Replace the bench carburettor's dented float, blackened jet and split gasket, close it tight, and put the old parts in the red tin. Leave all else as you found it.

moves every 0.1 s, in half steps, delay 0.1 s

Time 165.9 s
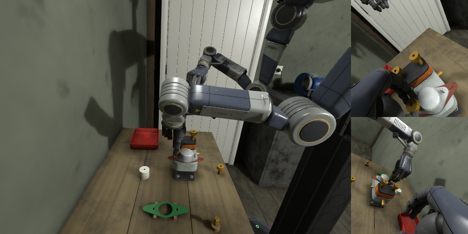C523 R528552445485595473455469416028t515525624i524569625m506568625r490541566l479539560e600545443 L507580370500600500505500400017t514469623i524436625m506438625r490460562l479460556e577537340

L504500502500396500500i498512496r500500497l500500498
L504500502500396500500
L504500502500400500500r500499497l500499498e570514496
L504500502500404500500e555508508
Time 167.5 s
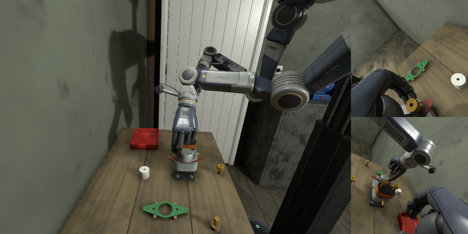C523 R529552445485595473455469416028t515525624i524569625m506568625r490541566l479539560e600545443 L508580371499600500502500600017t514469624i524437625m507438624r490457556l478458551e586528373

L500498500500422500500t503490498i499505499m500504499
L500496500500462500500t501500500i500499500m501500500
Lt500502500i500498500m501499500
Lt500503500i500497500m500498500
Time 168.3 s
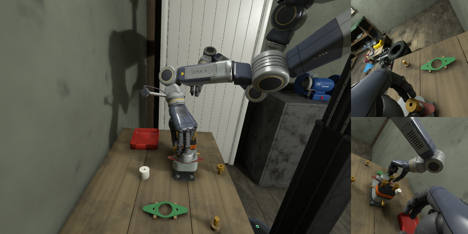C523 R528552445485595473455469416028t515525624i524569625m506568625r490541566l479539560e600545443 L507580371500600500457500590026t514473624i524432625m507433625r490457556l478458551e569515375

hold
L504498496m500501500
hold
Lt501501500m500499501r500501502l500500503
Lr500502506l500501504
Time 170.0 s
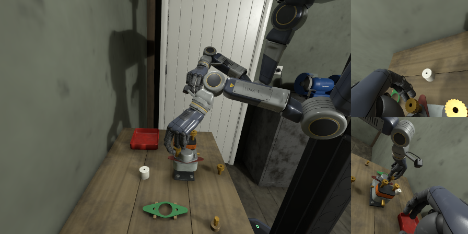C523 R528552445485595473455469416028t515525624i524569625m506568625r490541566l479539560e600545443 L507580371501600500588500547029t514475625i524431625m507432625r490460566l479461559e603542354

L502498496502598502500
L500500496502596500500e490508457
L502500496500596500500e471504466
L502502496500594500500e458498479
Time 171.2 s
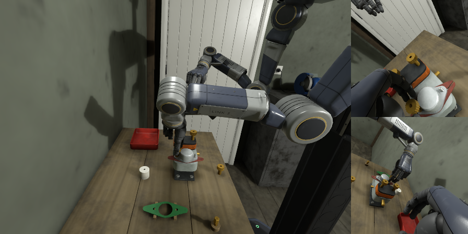C523 R528552445485595473455469416028t515525624i524569625m506568625r490541566l479539560e600545443 L507580371500600500478500402028t515474625i524431625m507432625r490460566l479461559e573535341

L502500498500542500500t500495500i500505500m500505500
L502498500500518500500t500497499i500501500m500501500
L502498498500490500500t500491497i499503499m499503499r500500499l500500499
L504500498500462500500t501484495i499506498m499506497r500500497l500500497
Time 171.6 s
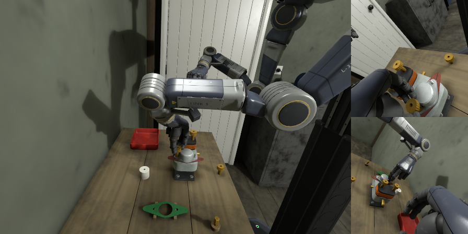C523 R528552445485595473455469416028t515525624i524569625m506568625r490541566l479539560e600545443 L507579371500600500445500416020t516471625i524436626m507436626r490460566l479461559e564528341

L504500500500432500500t501487496i499505498m499505497
L504498500500410500500i499506499m500506498r500500497
L504498500500398500500t502487496i499506498m500506498r500500497l501499498
L504498500500396502500t502485496i499507498m500507498l501499498
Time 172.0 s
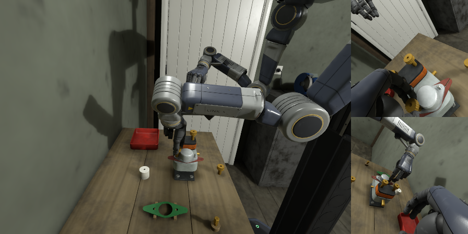C523 R528552445485595473455469416028t515525624i524569625m506568625r490541566l479539560e600545443 L507580370500600500489500401018t514469624i524436625m506436625r491460563l479461557e576536341

L502498500500396502500t502483495i499508498m500508497r500500497l500499498
L502498500500396500500t503483495r500500497l500500498
L502498500500396500500i498508498l500500498e574516492
L502498500502398502500r499499498l500500498e560508503
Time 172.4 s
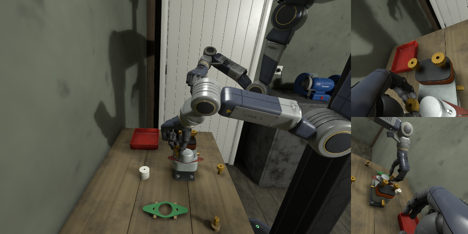C523 R529552445485595473455469416028t515525624i524569625m506568625r490541566l479539560e600545443 L508579370500600499562499422017t514468624i524437625m506436625r491460559l479460554e596544339

L502498500500402502500e543502517
L500498500500404500500e525498532
L500498500500402500500r500499499l500499499
L502500500500398500500e492488555
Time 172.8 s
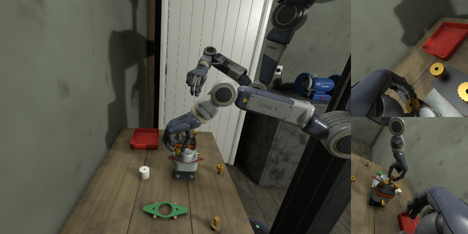C523 R529552445485595473455469416028t515525624i524569625m506568625r490541566l479539560e600545443 L508579371500600500599500485017t515469624i524436626m506436625r490459557l479459552e606545342

L502500500500396500500
L502498500500396500500r500499499
L500498498498394498500
L500498498498394498500
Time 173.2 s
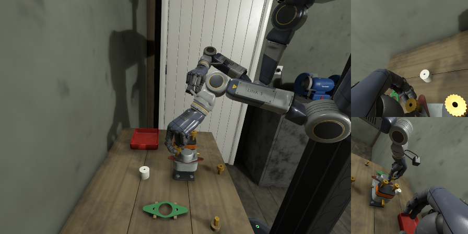C523 R528552445485595473455469416028t515525624i524569625m506568625r490541566l479539560e600545443 L508579371500600501582500558017t515469624i524436625m506436625r490458557l478458552e602541356

L502498498500396500500t502485495m500507497r500499499l500500499e431436584
L502498496500396502500t502487496i499507498m500506498
L502498498500396500500t502489497i499506498
L502500498500396500500
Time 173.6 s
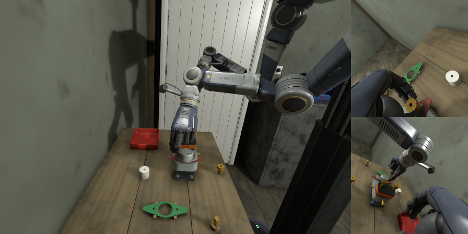C523 R528552445485595473455469416028t515525624i524569625m506568625r490541566l479539560e600545443 L507579371500600500516500599018t515469624i524436625m506436625r490457556l478458551e587528373

L502498498500414500500t501493498i499503499m500503499
L502498498500454500500t500499500i500501500m500501500
L504498498500486500500t500501500i500499500m500499500
L504498498t501502500i500497500m500498500
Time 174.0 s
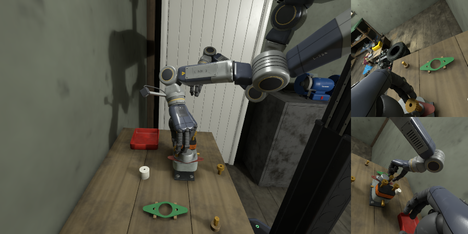C523 R528552445485595473455469416028t515525624i524569625m506568625r490541566l479539560e600545443 L507579371500600500458500591019t514470624i524436625m506435625r490457555l478458551e570515375

Lt501503500i500496500m500496500
Lt500503500i500496500m500496500
Lt500504500m500498500r500501501l500500501
Lr500502504l501502503
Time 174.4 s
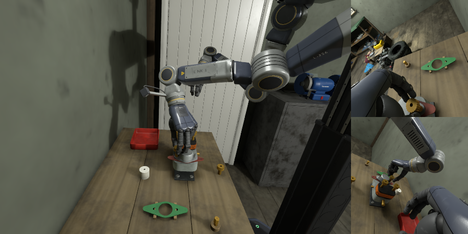C523 R529552445485595473455469416028t515525624i524569625m506568625r490541566l479539560e600545443 L507579371500600500457500590026t515473625i524432625m506432625r490457555l478458551e569514375

L502500498500504500500t500501500r500503505l500501504
L504500498500538500500r500501506l501502506
L504500498500580500500e585558505
L506498498500600500500r500500502l501501504
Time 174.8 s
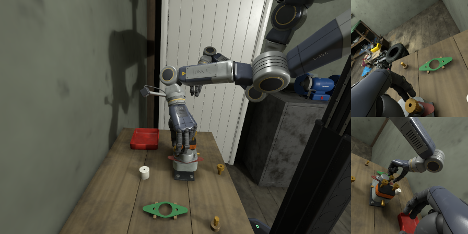C523 R528552445485595473455469416028t515525624i524569625m506568625r490541566l479539560e600545443 L507579371500600500468500595029t515475625i524431626m506431625r490460560l478460555e573517375

L506496498500604500500r500500502
L504498498500606500500r500500502l500500502
L502500498500604500500
L502500498500604500500r500500502
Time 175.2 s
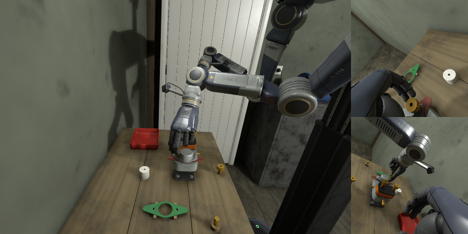C523 R529552445485595473455469416028t515525624i524569625m506568625r490541566l479539560e600545443 L508579371500600500544500590029t515475625i524431626m506431625r490460564l479461559e594533369

L502498498500604500500
L502498498500604500500
L502498496502604500500
L502498496502602500500
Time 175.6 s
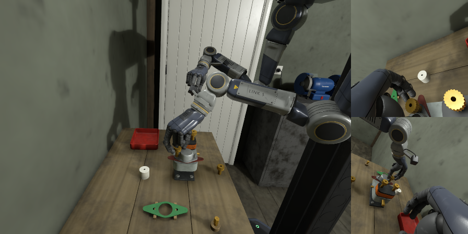C523 R528552445485595473455469416028t515525624i524569625m506568625r490541566l479539560e600545443 L508579371500600499595500533029t515475625i524431626m506431625r490460566l479461559e605543351

L502500496502600502500e492508456
L502500496502598500500e475504464
L502500496500598500500e456498479
L500500496500602500500
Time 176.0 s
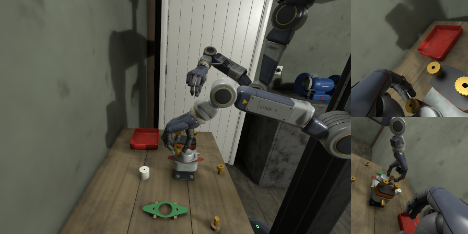C523 R529552445485595473455469416028t515525624i524569625m506568625r490541566l479539560e600545443 L508579371500600500591500458029t515475625i524431626m506431625r490460566l479461559e604545340

L500500496500604500500
L500498498502604500500
L500498498502604498500
L500498498500604500500
